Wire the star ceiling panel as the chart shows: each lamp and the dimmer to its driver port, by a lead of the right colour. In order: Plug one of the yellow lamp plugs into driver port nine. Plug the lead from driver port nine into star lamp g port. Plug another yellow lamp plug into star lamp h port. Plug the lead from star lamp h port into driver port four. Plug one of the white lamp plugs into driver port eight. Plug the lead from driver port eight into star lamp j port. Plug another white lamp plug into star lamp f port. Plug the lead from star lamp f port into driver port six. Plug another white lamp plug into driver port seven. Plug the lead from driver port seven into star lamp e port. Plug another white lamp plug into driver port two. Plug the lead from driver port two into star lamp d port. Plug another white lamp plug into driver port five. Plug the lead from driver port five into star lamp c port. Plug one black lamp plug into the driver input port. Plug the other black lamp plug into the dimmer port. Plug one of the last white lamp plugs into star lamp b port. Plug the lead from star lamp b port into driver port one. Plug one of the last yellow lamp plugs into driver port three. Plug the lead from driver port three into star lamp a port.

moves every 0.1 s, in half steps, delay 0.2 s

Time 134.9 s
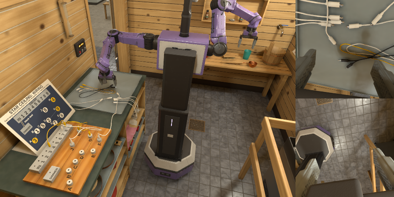C537 R699662642500600500597500475094e623577624 L432709580504594534401500511094e440641644

hold
hold
hold
hold
hold
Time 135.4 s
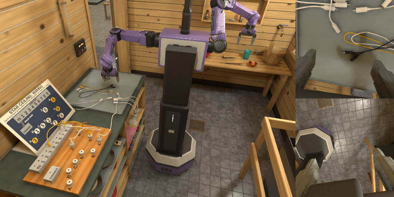C537 R701662647500600500597500475094e624577629 L433710586503594534401500511094e441641649

hold
hold
hold
hold
L500500500
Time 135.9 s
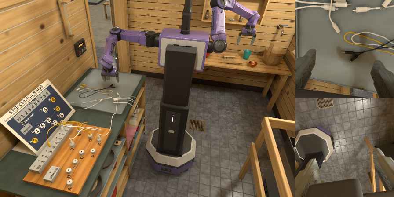C537 R701662648500600500597500475094e624577629 L434710586503594534401500511094e441641649

hold
hold
L500500500500498500460
L506500501500490500460
L511500505498478500460
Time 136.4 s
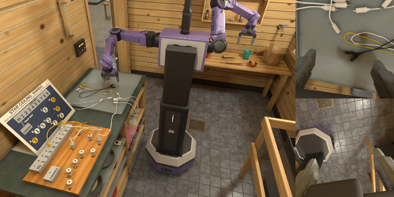C537 R701662648500600500597500475094e624577629 L434710586503594534401500511094e441641649

L520500511498458500469
L530502515498440502500
L535514516500428502500
L537532516502424500500
L534572514504432501500
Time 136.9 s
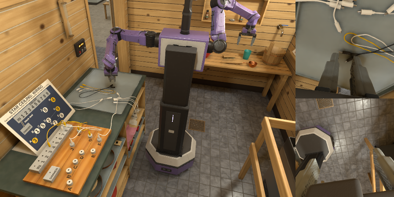C537 R701662647500600500597500475094e624577629 L436710587497594533400500491023e442641651

L526604512506444501500
L517608508504464501500
L509588504502480500500
L503554503
hold
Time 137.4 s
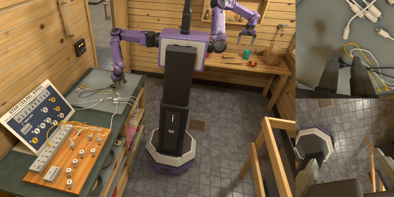C537 R701662648500600500597500475094e624577629 L442724590481593531414500448023e441643650

hold
L500502500
hold
hold
hold
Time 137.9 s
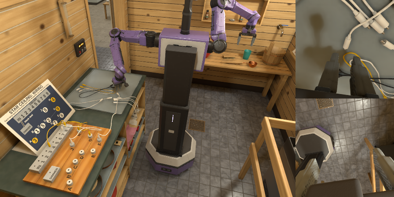C537 R701662648500600500597500475094e624577629 L443731590480593530416500446023e441643648

L498514500511502506500
L498530502522504513500
L495538503531506519500
L495536503535506520500
L495530503535504520500
L495526503531504519500
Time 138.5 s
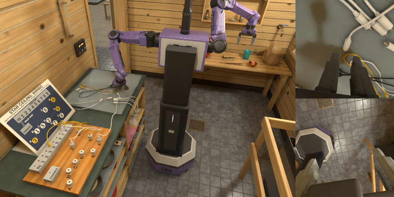C537 R701662648500600500597500475094e624577629 L442736591475587542415500448023e438645636

L497530503525504516500
L497532503518504512500
L500532502510502508500
L500528502505500503500
L500518500
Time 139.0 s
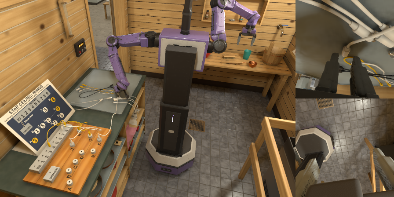C537 R701662647500600500597500475094e624577629 L441742591467574558413500450023e437650621

hold
hold
L500502500500500500477
hold
L500502500
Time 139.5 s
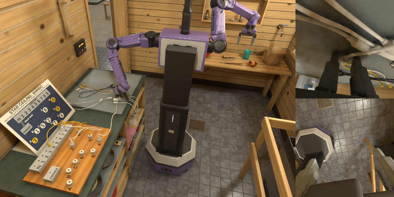C537 R701662648500600500597500475094e624577629 L441745591466573559413500450018e438651619

hold
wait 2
L500484500
L498462500
L491426502
L483398504
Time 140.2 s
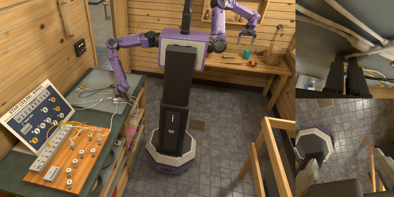C537 R701662647500600500597500475094e624577629 L441744591466573559413500450011e437650620

L474378509
L467376509
L469394510
L476420507
L485452503
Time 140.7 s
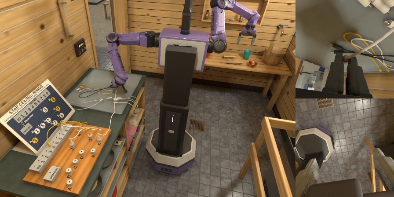C537 R701662648500600500597500475094e624577629 L438725592466574559413500450011e437645632

hold
hold
hold
hold
hold
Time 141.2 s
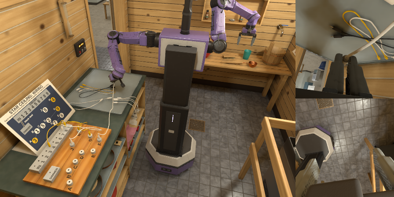C537 R701662647500600500597500475094e624577629 L435714593466573559413500450011e438644637

B498500500
B490500500
L500500500 B477500500
B464500500
B453500500
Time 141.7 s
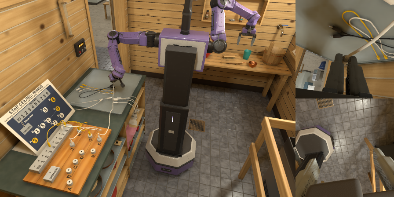C537 R701662647500600500597500475094e624577627 L434714592466573559413500450011e437644636

B445500500
B439500500
B436500500
B437500499
B441500499
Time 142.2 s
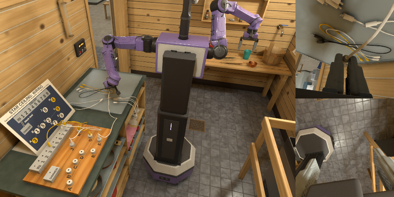C537 R693662618500600500597500475094e616577596 L427714563466573559413500450011e429644604

B448500500
B458500500
B470500500
B483500500
hold
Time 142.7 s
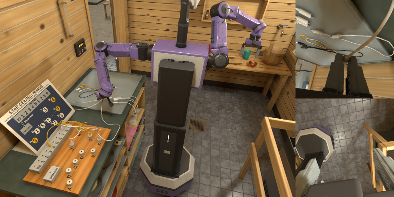C537 R686661590500600501597500475094e610577571 L420714536466573560413501450011e423644580

hold
hold
hold
L499500496500500500500
hold
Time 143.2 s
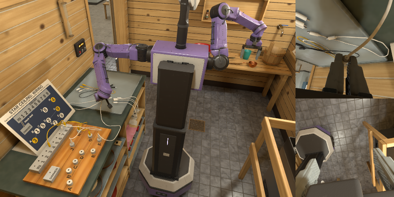C537 R686662589500600500597500475094e609577570 L420714535466573559413500450011e423644579

hold
hold
hold
hold
L492490488494506507500
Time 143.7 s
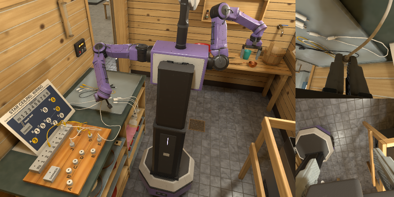C537 R686662589500600500597500475094e609577570 L420714534466573559413500450011e423644578

L485484474484512515500
L471482455471522528500
L461488436459530538500
L453494424450536542500
L451496417445540543500
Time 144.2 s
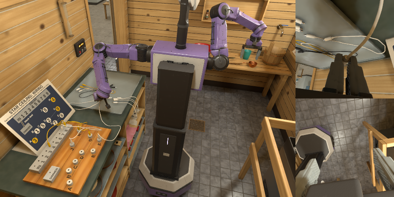C537 R686662589500600500597500475094e609577570 L417712530463575555410487458011e423644577

L449486417442542542500
L449470417440544542500
L449448417438544540500
L449436417437544537500
L449444415437544535500
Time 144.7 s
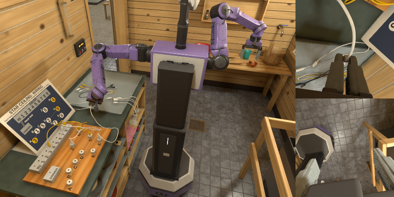C537 R686662588500600500597500475094e609577570 L406709513453580537413450498011e422643573

L449460415435544533500
L449482417434544529500
L447498417433542526500
L447510417431542524500
L449518417430542521500
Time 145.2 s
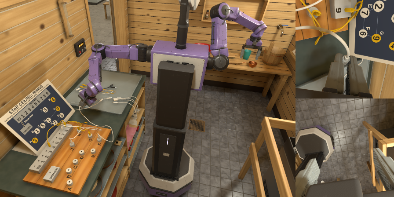C537 R686662588500600500597500475094e609577570 L397701498444580519431442543011e422641570

L449528417428540519500
L451540417427540517500
L451556417427538515500
L452570420430536511500
L461572434441528508500
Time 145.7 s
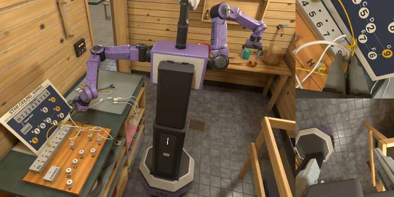C537 R686662588500600500597500475094e609577570 L385706479434575497462469587011e422642560

L473566453458518505500
L485544476475510503500
L494524490
hold
hold
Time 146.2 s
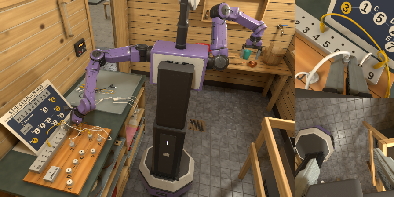C537 R686662588500600500597500475094e609577570 L379717468429569485478498597011e423645553

hold
hold
L477510495
L455518490
L439524487
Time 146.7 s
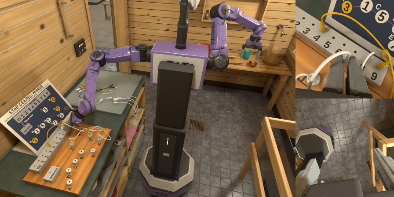C537 R686662588500600500597500475094e609577570 L378719468429568484478500598011e423645552

L439526487
L447526488
L456524488
L467522493
L475518494
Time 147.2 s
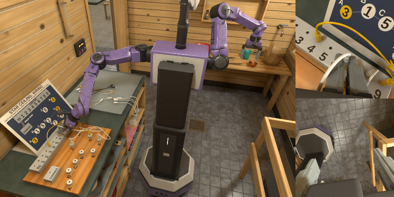C537 R686662588500600500597500475094e609577570 L367724465429568485479500598011e425648546

L486516497
L492516498
L498516500
L500516500500500498500
L500516500
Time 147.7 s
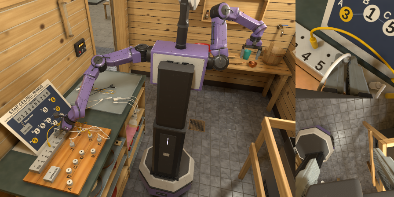C537 R686662588500600500597500475094e609577570 L363727464429568484478500598011e426649543

L500516500
L500512500
hold
hold
hold
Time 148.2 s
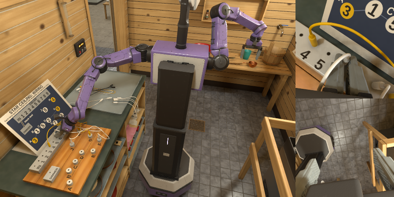C537 R686662589500600500597500475094e609577570 L363730464429569484478500598011e426651542

hold
L496512501500500498500
L496516501501500496500
L496524501
L496528501
L496528501503500497500
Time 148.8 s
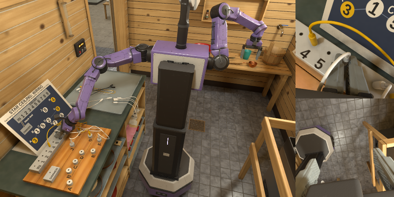C537 R686662589500600500597500475094e609577570 L363730464429569484478500598011e427651541

hold
L496518501
hold
hold
L498510502
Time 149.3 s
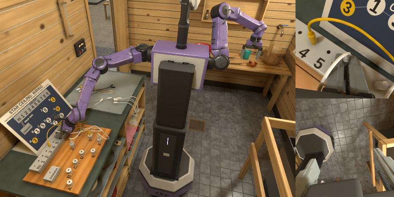C537 R687662589500600500597500475094e609577570 L363732464429569484478500598011e427652540

L498504502500498498500
L498500502500500500500
L500496502500500502500
hold
hold
hold
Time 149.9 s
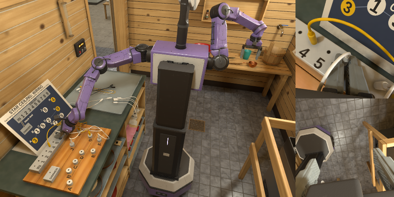C537 R686662588500600500597500475094e609577570 L363732464429569484478500598011e427651541

hold
L500498500
L500502500500500502510
L500502500500500502506
L504502501
L516488503
L531472507
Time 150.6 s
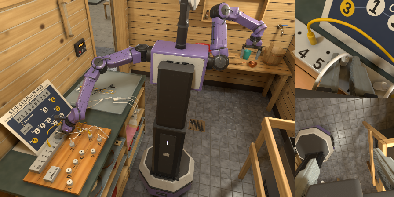C537 R686662589500600500597500475094e609577570 L363732464429569484478500598017e427651541

L551450511
L564436514500500500506
L568432515
L561440513
L541460509
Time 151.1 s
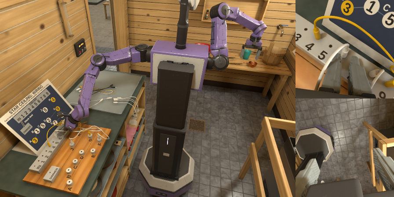C537 R686662588500600500597500475094e609577570 L371724466429569484478500598023e424647549

hold
hold
hold
hold
hold
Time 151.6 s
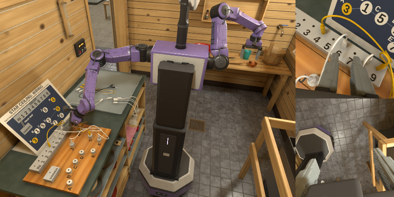C537 R686662588500600500597500475094e609577570 L378717468429569484478500598023e423645553

hold
L504480509501500496500
L509458523504500493500
L522428550505500485500
L534412579507498477500
L547418611509498467500
L557440633512498462500
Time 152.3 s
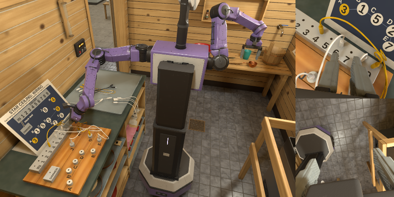C537 R686662588500600500597500475094e609577570 L380710472433572485478499598023e422642562

L562466649514498456500
L565492653514498454500e532514634
L562530647514498454500e539512621
L561564640514498456500
L559570640514498456500
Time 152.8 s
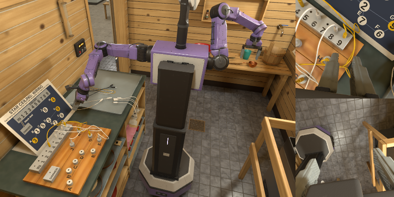C537 R686662589500600500597500475094e609577570 L390700497452587490476499597023e425644586

L562558645514498456500
L565534651514496454500
L568518658515496452500
L571508661513496450500
L571508661513496450500
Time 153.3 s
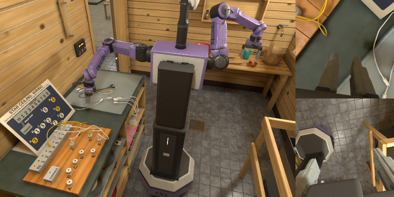C537 R686662588500600500597500475094e609577570 L404711529484599498473497596023e439646612

L568522656513498450500
L565540651513498452500
L559566640512498456500
L554584627511498461500
L541586593508498471500
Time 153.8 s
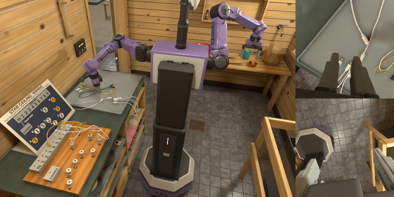C537 R686662589500600500597500475094e609577570 L417716561518598507470499595023e455644626

L527574561504498480500
L514548530
L505524513
hold
hold
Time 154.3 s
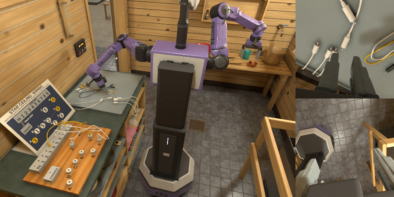C537 R686662589500600500597500475094e609577570 L424730577534594511468500595023e458647628

hold
L502516500503506486500
L506530499506512475500
L509538498508516465500
L509534498511516461500
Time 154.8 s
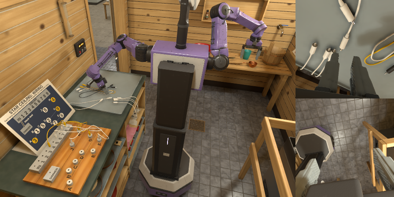C537 R686662589500600500597500475094e609577570 L425733577540591511471501596023e455647626

L506530499510516463500
L506526499510514465500
L506528499508512471500
L504532499507508479500
L502532500
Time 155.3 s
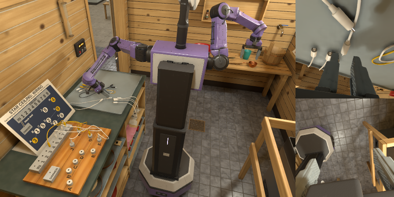C537 R686662588500600500597500475094e609577570 L426739577561578512481501598023e445649619

L500528500501502494500
L500518500
hold
hold
L500500500500500502477
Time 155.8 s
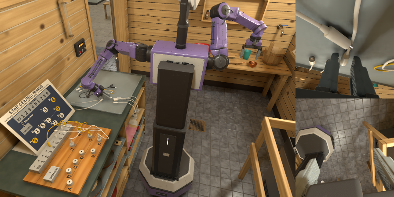C537 R686662588500600500597500475094e609577570 L427745577568573512483500599023e440651612

hold
hold
hold
hold
hold
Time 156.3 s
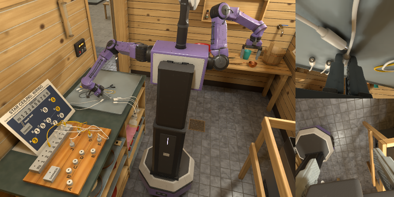C537 R686662588500600500597500475094e609577570 L427745577567573511483500599010e440652613

hold
L500482500
L499458496
L491428477500500508500
L482406453500502518500e516466522
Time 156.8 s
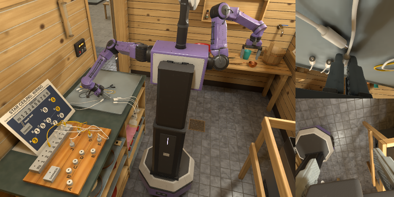C537 R686662588500600500597500475094e609577570 L426742577567574511484500599010e440650614

L470396424501502531500e513470517
L460398403501502541500e505474507
L451408389500502547500
L447416380499504551500
L442430371498504555500
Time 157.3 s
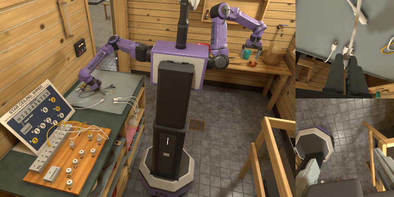C537 R686662589500600500597500475094e609577570 L421725564552585511485497599010e443645617

L442444364497504559500
L439462358495504560500
L438478353494504564500
L437484351494504564500
L436480353492504564500
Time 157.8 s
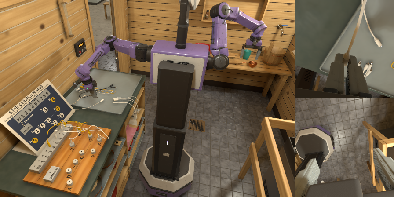C537 R686662589500600500597500475094e609577570 L408712535511599509490492599010e434643606

L441456360493504560500
L445434369491504558500
L445440369493504558500
L441464366493504560500
L438500362493502562500
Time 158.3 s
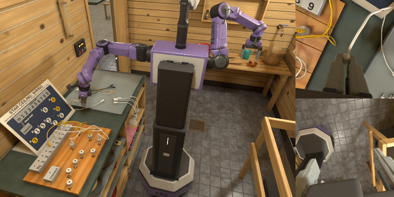C537 R686662588500600500597500475094e610577570 L396704506470595505496494600010e425642586

L438530362493502562500
L444560371491502558500
L451578387493500550500
L465580417494500538500
L477568446494498525500
